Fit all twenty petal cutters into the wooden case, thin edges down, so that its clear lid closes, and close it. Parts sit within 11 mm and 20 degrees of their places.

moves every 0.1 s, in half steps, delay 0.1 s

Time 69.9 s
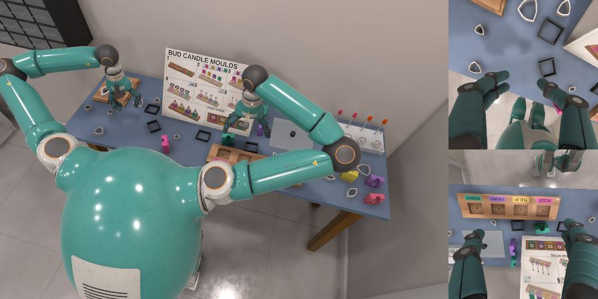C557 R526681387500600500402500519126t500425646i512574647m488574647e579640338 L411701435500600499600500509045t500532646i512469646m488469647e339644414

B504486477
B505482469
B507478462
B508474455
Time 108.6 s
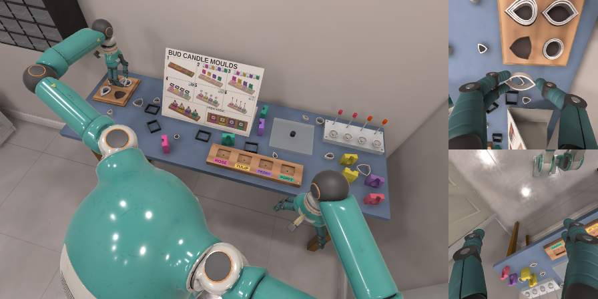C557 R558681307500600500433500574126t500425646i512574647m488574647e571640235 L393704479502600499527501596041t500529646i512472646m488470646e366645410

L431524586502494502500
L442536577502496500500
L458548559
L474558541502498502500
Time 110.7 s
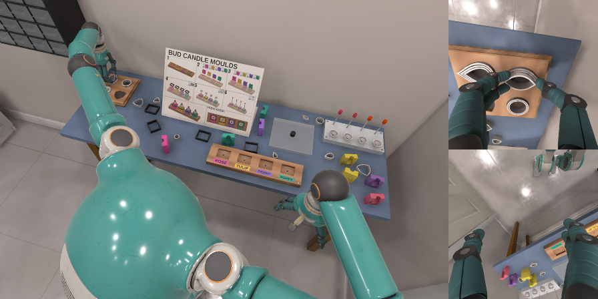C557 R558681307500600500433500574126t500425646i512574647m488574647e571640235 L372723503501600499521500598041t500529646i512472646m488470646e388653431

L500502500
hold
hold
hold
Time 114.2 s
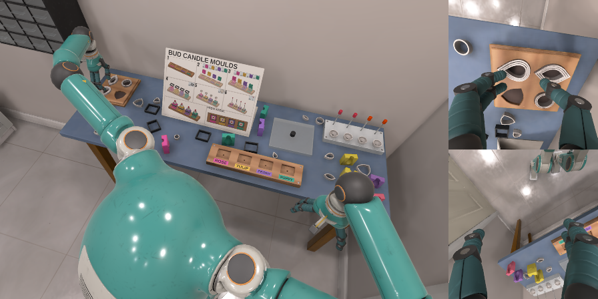C557 R572681305500600500433500574126t500425646i512574647m488574647e586640234 L372718487501600499521500598054t500536646i512465646m488465647e385647414

B533465499
B534464500
B534464500
B533464500
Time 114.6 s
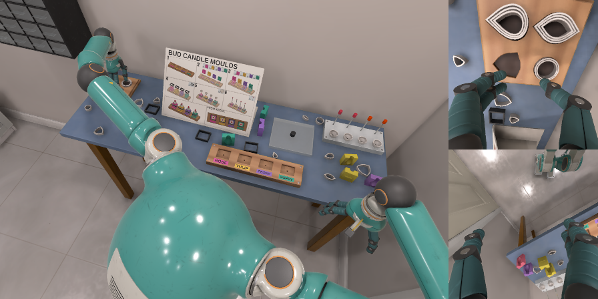C557 R593681303500600500433500574126t500425646i512574647m488574647e606640232 L393718485501600499521500598054t500536646i512465646m488465647e406647413

B531466500
B528469500
B526472499
B523476499
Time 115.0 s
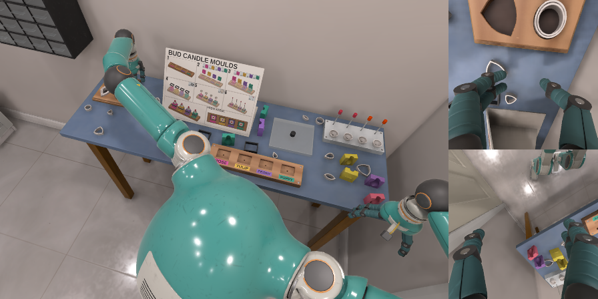C557 R613681301500600500433500574126t500425646i512574647m488574647e626640230 L413717483501600499521501598055t500536646i512465646m488465647e426647411

B518480500
B513485500
B508491500
hold
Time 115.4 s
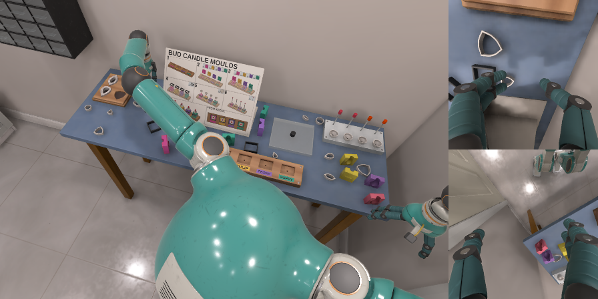C557 R626681300500600500433500574126t500425646i512574647m488574647e638640229 L425717482501600499521501598055t500536646i512465646m488465647e438647410

hold
hold
hold
hold
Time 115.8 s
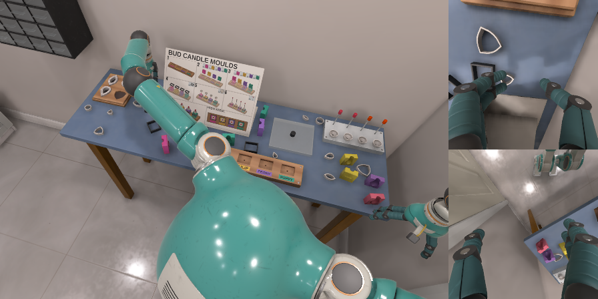C557 R626681300500600500433500574126t500425646i512574647m488574647e639640229 L426718482501600499521501598055t500536646i512465646m488465647e439647410

hold
hold
hold
L500478500t500495500i500505500m500505500
L500450498
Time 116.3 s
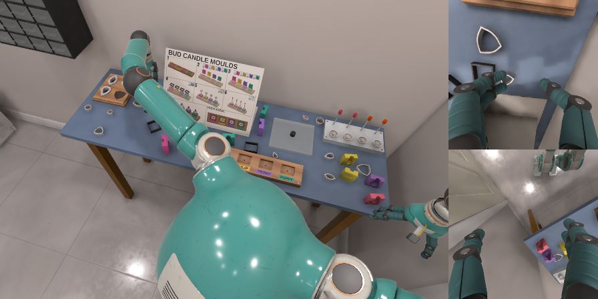C557 R626681300500600500433500574126t500425646i512574647m488574647e639640229 L426718482501600499521500598055t500536646i512465646m488465647e439647410

L498420496500502500500t500495500m500505500
L497396492500504500500t500495500i500505500m500505500
L496380482500508500500t500498500i500501500m500501500
L497380468500510500500t500496499i500503500m500503500e490480479
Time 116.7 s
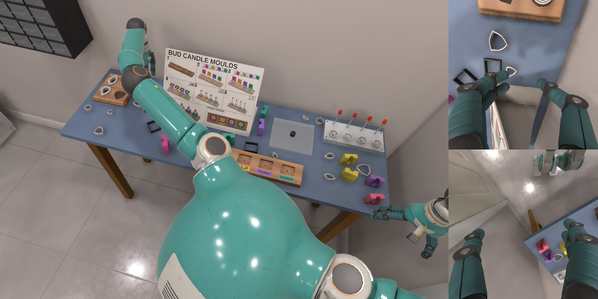C557 R626681300500600500433500574126t500425646i512574647m488574647e639640229 L426702481501600500522500597044t500531646i512469646m488470647e438644408

L510394447500512500500t500498499i500501500m500501500
L535422428500514500500t500496499i500502500m500503500
L566448421500516500500t500499500i500501500m500501500
L597470423498518500500t500497500i500502500m500502500e467490437
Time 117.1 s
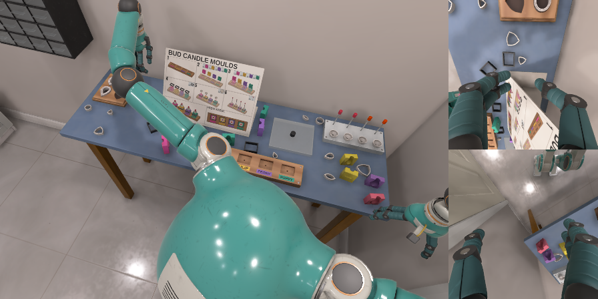C557 R626681300500600500433500574126t500425646i512574647m488574647e639640229 L429680471501600500531500595038t500528645i512472646m488472647e433639398

L617486431498518500500t500502501i500501500m500499500e477500458
L625496443498518498500m500499500e490502477
L629502448498518498500m500499500e500500498
L632502454498518498500t500501500e508500515
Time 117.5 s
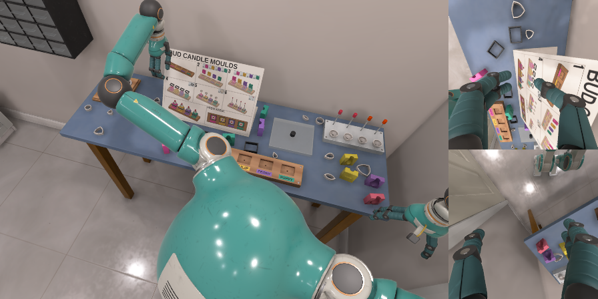C557 R626681300500600500433500574126t500425646i512574647m488574647e639640229 L452675456500600500543500590037t500527646i512473646m488473647e428637388

L635500460500518498500e515500531
L635502464500518498500e525502548
L635502466498518498500
L635500468498518498500
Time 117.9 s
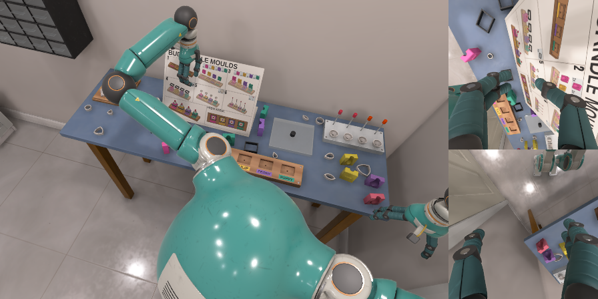C557 R626681300500600500433500574126t500425646i512574647m488574647e639640229 L480675447500600500554500584038t500528646i512473646m488472647e431637394

L634500470500516498500
L634500472500516498500
L634500474500516498500
L634500478500514498500
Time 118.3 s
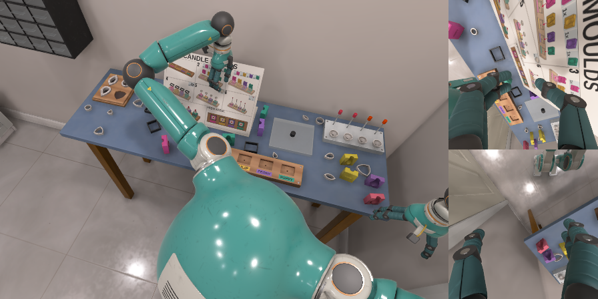C557 R626681300500600500433500574126t500425646i512574647m488574647e639640229 L509675441500600500564500576038t500528646i512473646m488472647e444639411

L633500480500508498500
L635500480500504500500e630532573
L637500482e636516554
L637500484500502500500e634494532
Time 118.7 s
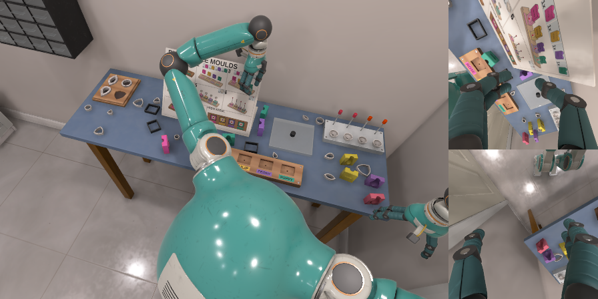C557 R626681300500600500433500574126t500425646i512574647m488574647e639640229 L538676436500600500570500572038t500528646i512473646m488472647e469646429

L637500488e624476513
L636500492e618464498
L637498498e621468487
L635500502e622474477
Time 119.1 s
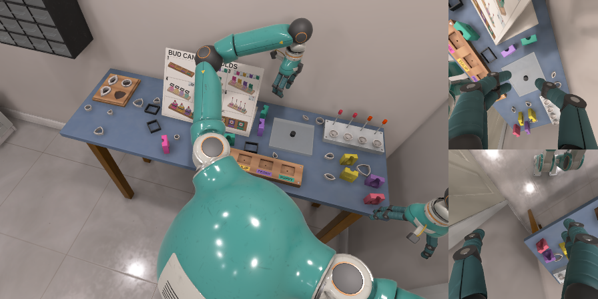C557 R626681300500600500433500574126t500425646i512574647m488574647e639640229 L567676433499600499570501571039t500528646i512473646m488472647e497642433

L636506508e627486468
L634514514e628496458
L623538521
L609562527
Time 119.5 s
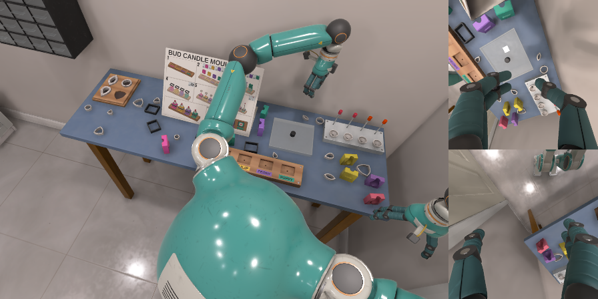C557 R626681300500600500433500574126t500425646i512574647m488574647e639640229 L596677434499600499570501571039t500528646i512473646m488472647e525639426

L579594524
L550616519
L528622515
L515610510
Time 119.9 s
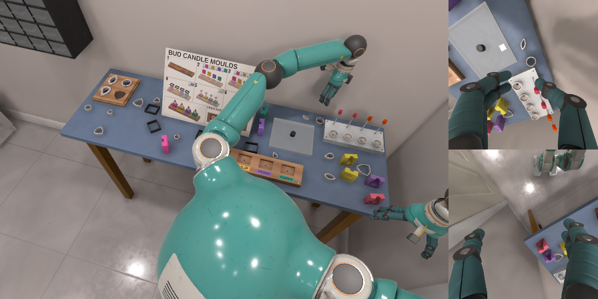C557 R626681300500600500433500574126t500425646i512574647m488574647e639640229 L614695439499600500570501571039t500528646i512473646m488472647e543648419

L509592505
L504574502
L500554500
L498536500
